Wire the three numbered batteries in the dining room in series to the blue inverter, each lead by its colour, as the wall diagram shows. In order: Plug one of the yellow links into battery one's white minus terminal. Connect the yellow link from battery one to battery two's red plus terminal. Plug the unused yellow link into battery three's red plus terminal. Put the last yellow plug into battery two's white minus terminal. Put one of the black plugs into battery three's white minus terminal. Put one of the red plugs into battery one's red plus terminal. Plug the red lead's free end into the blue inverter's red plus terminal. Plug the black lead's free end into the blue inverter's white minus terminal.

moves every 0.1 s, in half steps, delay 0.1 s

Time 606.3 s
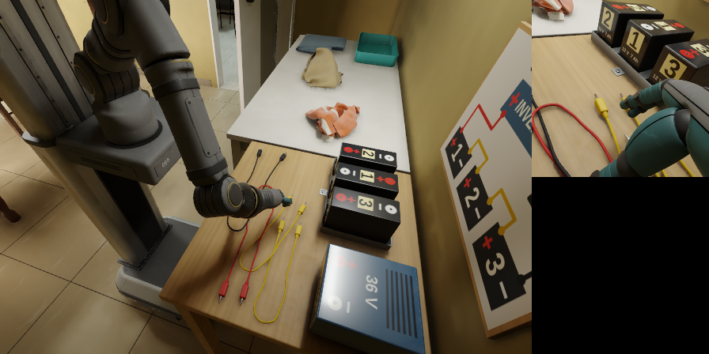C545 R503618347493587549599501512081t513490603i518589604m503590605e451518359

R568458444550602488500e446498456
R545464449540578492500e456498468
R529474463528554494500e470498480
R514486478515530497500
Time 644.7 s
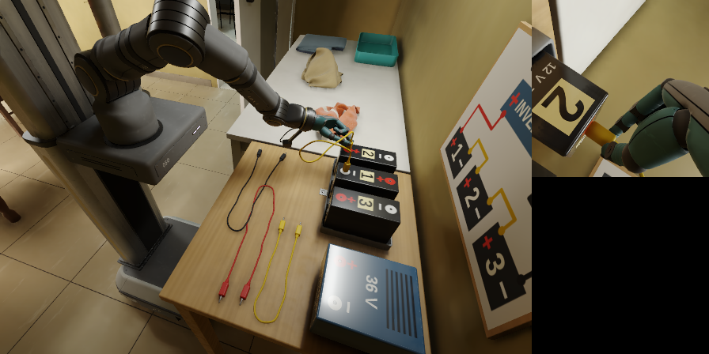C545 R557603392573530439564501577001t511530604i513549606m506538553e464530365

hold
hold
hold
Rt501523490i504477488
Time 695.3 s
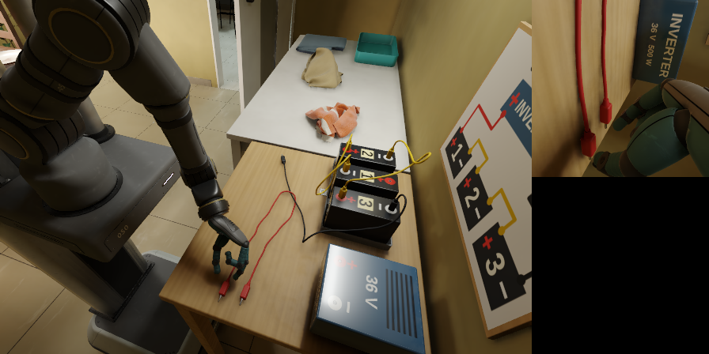C545 R481627307479567429596500471015t513520604i513559605m505536562e455518329

R495524479t500504500i500496500
R496514486i500496500
Rt500503500i500496500
Rt499503500i500496500
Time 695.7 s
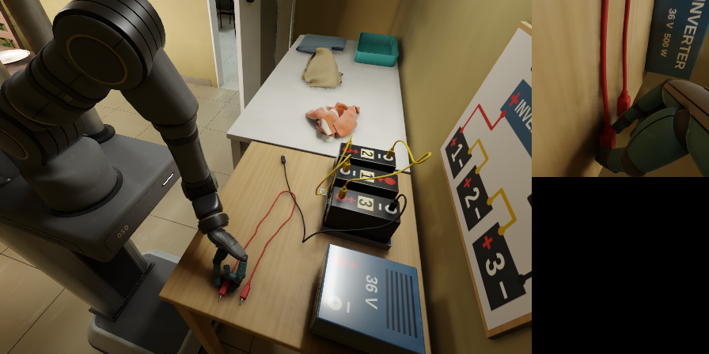C545 R480632303477567429595500469009t513524604i513555605m505536562e458522327

Rt499504500i500495500
Rt500504500i501495500
Rt500504500i500495500
Rt500502499i500497499
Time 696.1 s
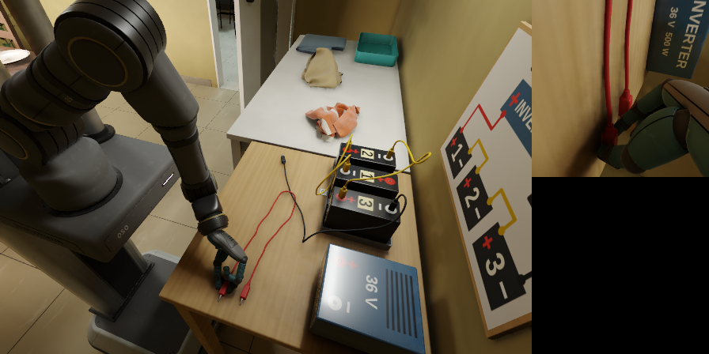C545 R480632303477567429595500469004t512527605i513551606m505536562e458522327

Rt501507497i501492497m500500498
R501486498504502497500t502515495i503485494m500500497
R501462498510504494500t503524490i504478489e464458490
R505428503517506489500t503525489i504477488m500500497e431424493
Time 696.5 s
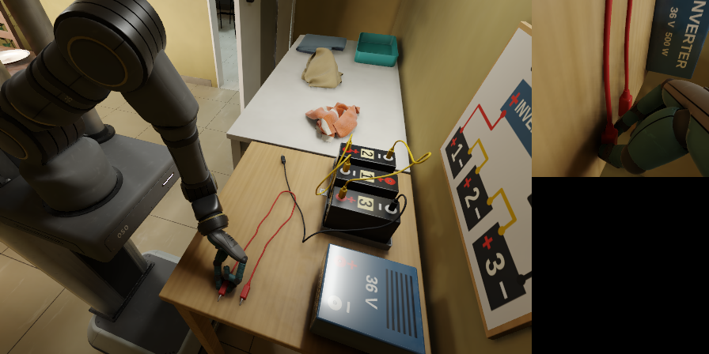C545 R480632303477567429595500469002t513528604i513549605m505537561e458522327

R515398510525510482500t503525489i504476488m500500497
R534380525533512477500
R560376545537514472500m500500497
R582382564540514471500
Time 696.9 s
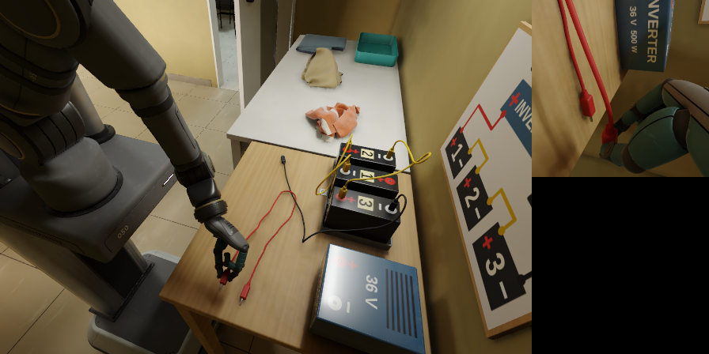C545 R483618305480577439593496464001t512529604i514549605m505537557e444508327

R596386576541514470500
R602390581542514468500t505525488m500500498
R604392582545516467500
R605398583545516467500
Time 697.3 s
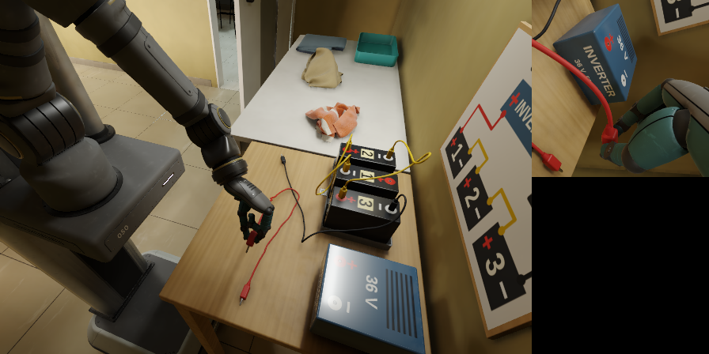C545 R497600316490591459589489455001t512529604i513549605m505537555e429498333

R609406585547516466500m500501498
R611416589548516464500
R615428590549518463500
R618442594552518462500
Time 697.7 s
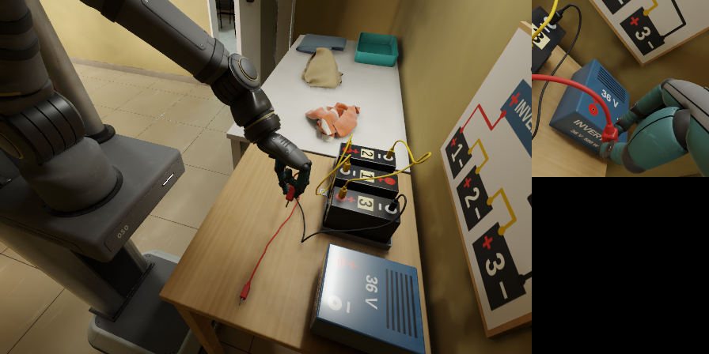C545 R517583333508599487580486442001t512530604i513549605m505538553e428498335

R621456596555520461500
R625470598556520459500
R626482599556520458500
R627498594555520457500
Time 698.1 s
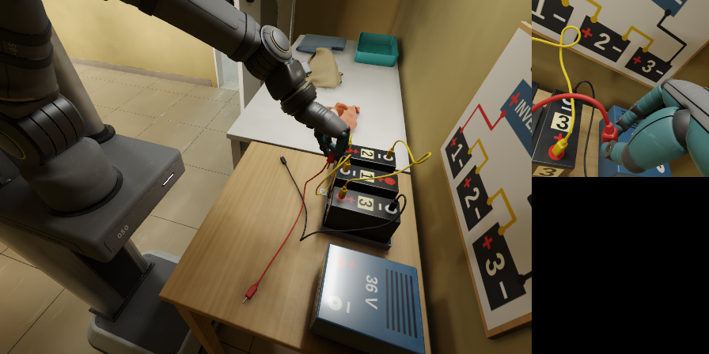C545 R535576347527596511572488431001t512530604i513549605m505538553e436501334

R623512584553518460500
R612528562545516467500
R596544533534512475500
R580554506521508482500
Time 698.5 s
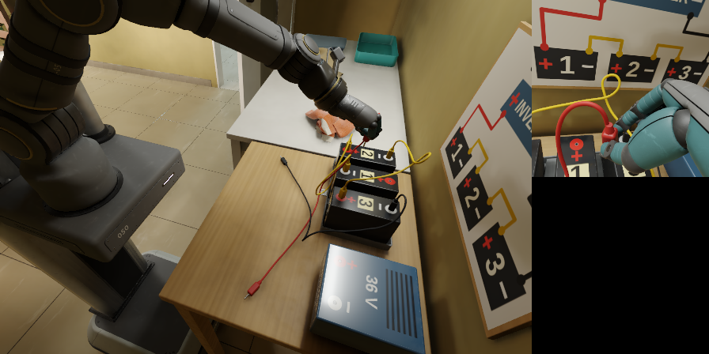C545 R556576362548581532562495421001t512530604i513549605m505538553e450511337

R566562487514504487500
R558562481509502491500
R553562476508502493500
R548556478506502494500
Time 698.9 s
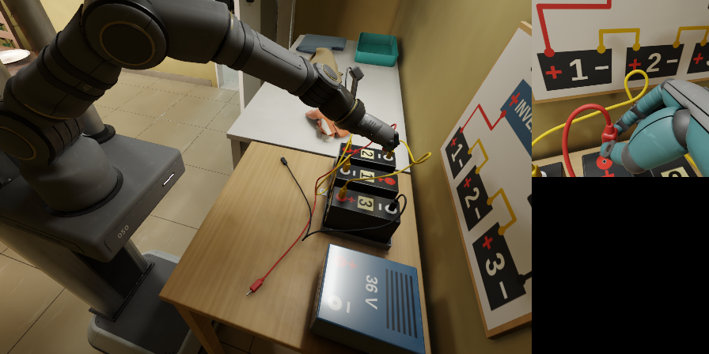C545 R569585363556573539558498419001t512530604i513549605m505538553e459521338

R539548482505502496500
R527532487504502497500
hold
R506506494
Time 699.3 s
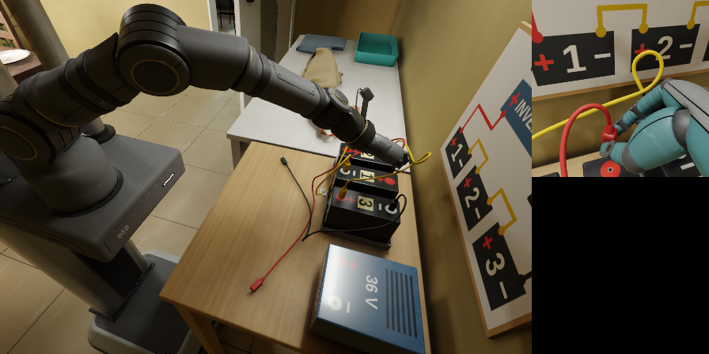C545 R576593360558571540557499418001t512530604i513549605m505538553e464530338

R502500496t504525489i505475487
hold
hold
R501512498499500502500
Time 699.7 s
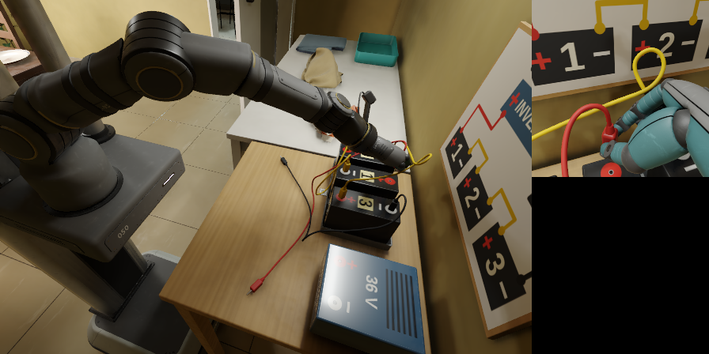C545 R577594360559570540557499418001t512530604i513549605m505538553e465531338

R503524499500500504500
R504536500499500506500
R504536500
R500532500
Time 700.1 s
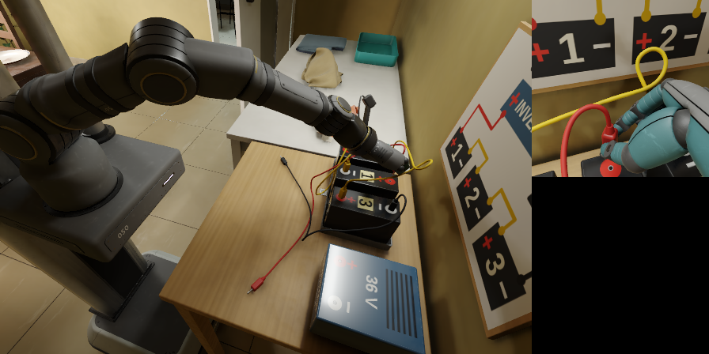C545 R577597360557571540557500418001t512530604i513549605m505538553e466533338

R501522498
R498518499
R498516499
R498510499
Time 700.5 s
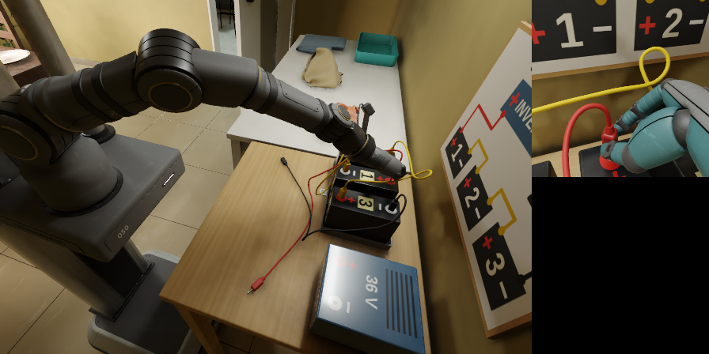C545 R577602360557572540557501418001t512530604i513549605m505538553e467536339

hold
hold
R500510500t505529485i506471484
R500518500497500501500t505532483i506468481
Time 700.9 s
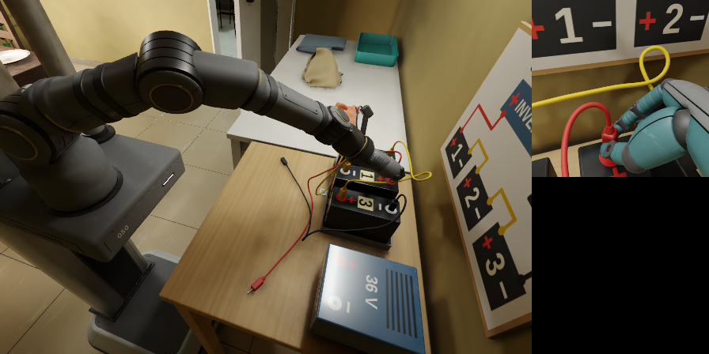C545 R577603360557572540557500418001t512530604i514549605m505538553e467537339

R499524502496500498500t505533482i507468480
R496528503495500497500
R495530502495500497500
R494534503494500499500
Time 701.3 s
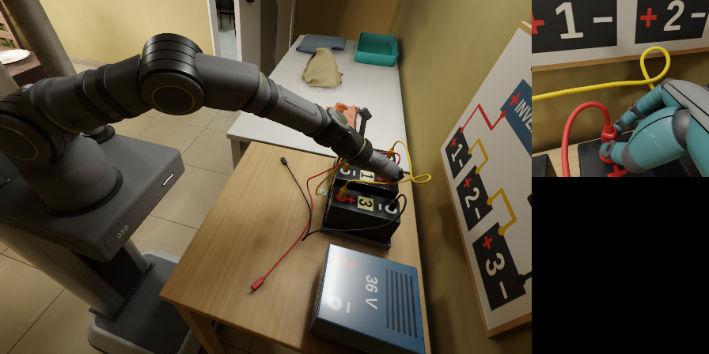C545 R577605360558572539557498418001t512530604i514549605m505538553e467538340

R497536505
R501534507
R503520504503500504500
R502504501504500505500
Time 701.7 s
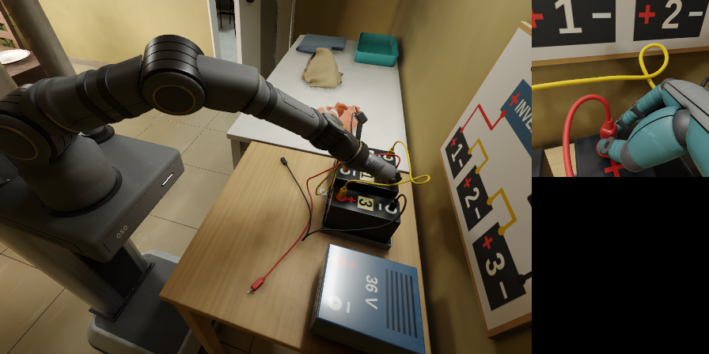C545 R577607360559572536557495418000t516531604i514549605m505538553e468539341

R503500499508500506500
R504498497507498508500
R504498497
hold
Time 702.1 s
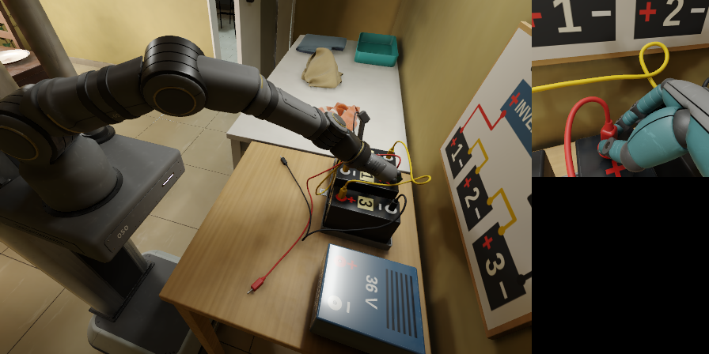C545 R577606360557572539557499418000t515531604i513549605m505538553e468539340

R501500498502500501500
hold
hold
hold
Rt503529485i506470483m500500501
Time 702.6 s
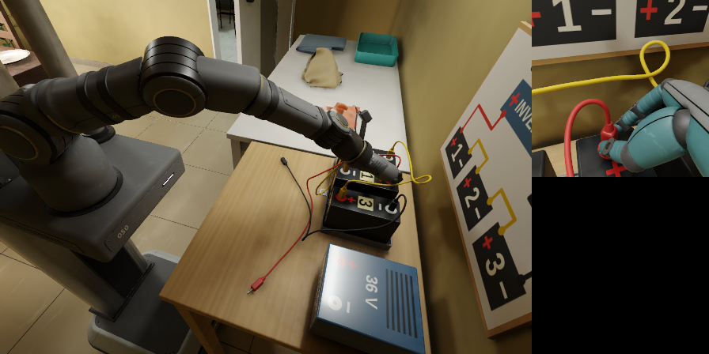C545 R577606360556573540557501418000t514530604i513549605m505538553e468539340

R499498497t501514494i503485493m500500502
R499496497t499494500i500505500m500500505
R497494496t498487500i499512500m500499505
R490484493499500502500t498486500i498514500m500499504
R482472486497500501500i499511500
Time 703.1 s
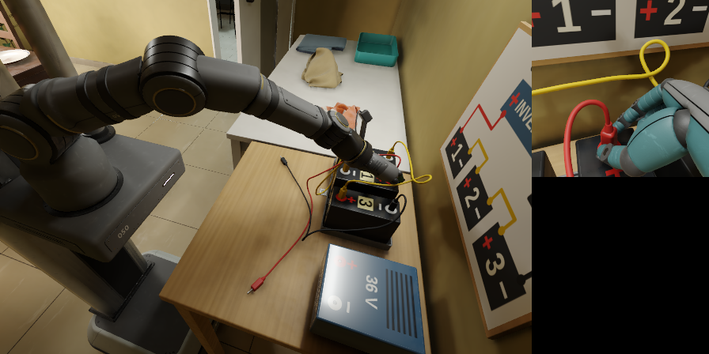C545 R577605359556573540557501418014t513521604i513558605m505537558e467538339

R469456477494500503500t500496500i500504500m500500502
R454442467488502505500i500499500m500500504
R428438453476502507500
R402442437464504513500
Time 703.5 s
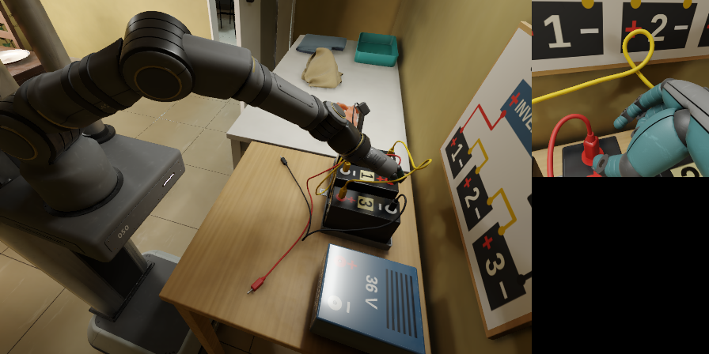C545 R572599356555575536557498418020t513517604i513562605m505537561e464531338

R381454426451504519500
R369468419444506525500
R367486418442504533500
R372502421442504542500
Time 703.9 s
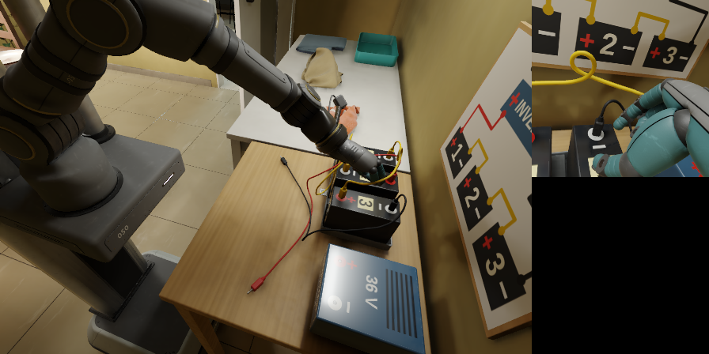C545 R553592344548587514556483419019t513517604i513561605m505537562e454515336

R384518425446502551500
R395530429449502557500
R406540434456502562500
R414550441459504564500i500501500m500501501
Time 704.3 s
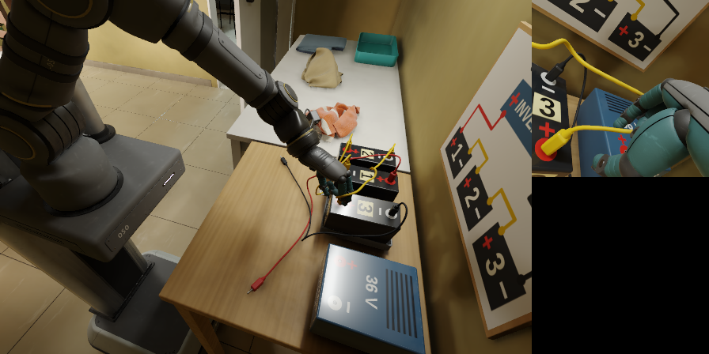C545 R532597331519597484562476426019t513517604i513561605m505536562e447508337

R421556444463504566500
R424562446464504567500
R424564446464506567500i500501501
R426568447465506565500m500499500
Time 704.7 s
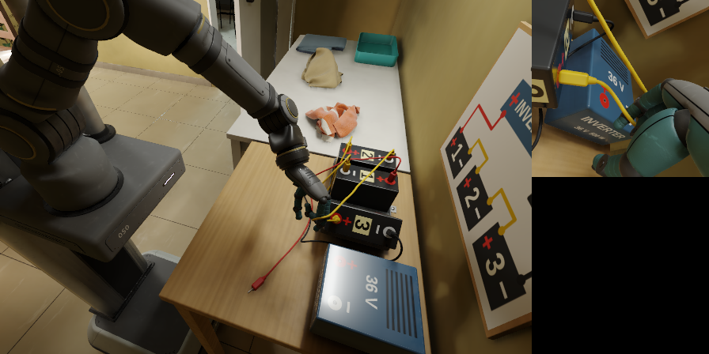C545 R521604324487593466569483429020t513517604i513562605m505538563e450511337

R424574446466506564500
R424580444468506560500i500497500
R432576448475506548500i500496499m501499499
R442564451482508534500
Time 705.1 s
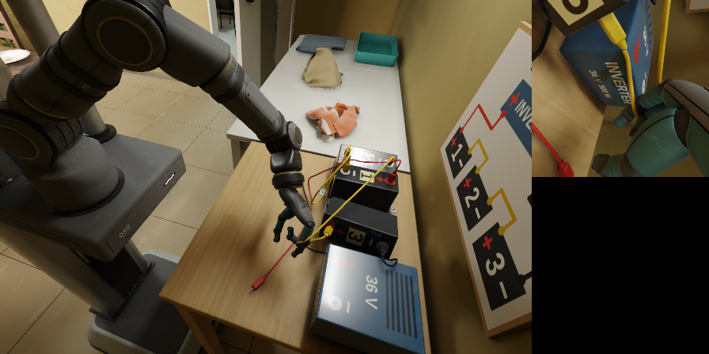C545 R510617316455573449572496431022t513517604i513565606m504538564e460523338

R454544462491508518500i500495499m502499498
R462528469i500495500m502498498
Ri500494500
hold
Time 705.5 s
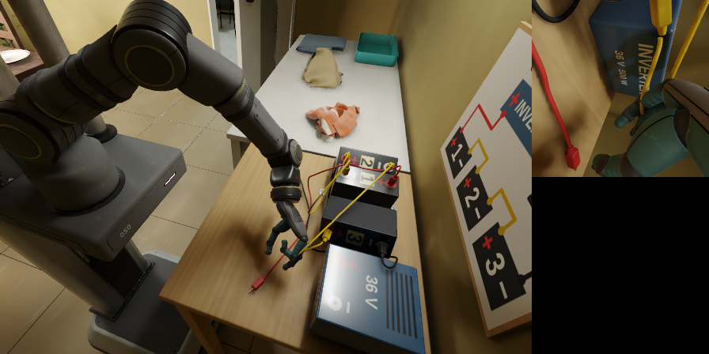C545 R507621314449567446572499431022t513517604i513564605m505538564e463527338

R472510481i500493500m502498498
Rm502498497
Rm502498497
hold
